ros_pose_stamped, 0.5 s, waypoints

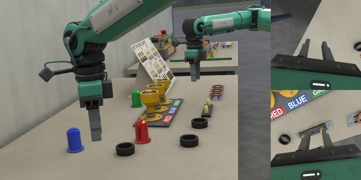R 472 -345 140, 1 1 -100, -22 -98 -1, 34. L 603 405 182, 0 0 -100, 36 -93 -1, 34. Base. Camera 297 1076 442, 29 -93 -23, -96 -28 -8
right_pose: {position: {x: 0.4718, y: -0.3455, z: 0.1401}, orientation: {x: -0.994, y: 0.111, z: -0.003, w: 0.003}}
right_gripper: {position: 0.0335}
left_pose: {position: {x: 0.6028, y: 0.4053, z: 0.1816}, orientation: {x: -0.983, y: -0.182, z: 0.000, w: 0.003}}
left_gripper: {position: 0.0342}
base: {forward: 0.0000, left: 0.0000, turn_left: 0.000}

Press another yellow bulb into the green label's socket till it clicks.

right_pose: {position: {x: 0.4250, y: -0.3578, z: 0.0794}, orientation: {x: -0.987, y: 0.159, z: 0.003, w: 0.000}}
left_pose: {position: {x: 0.6029, y: 0.4051, z: 0.1817}, orientation: {x: -0.983, y: -0.182, z: 0.000, w: 0.002}}
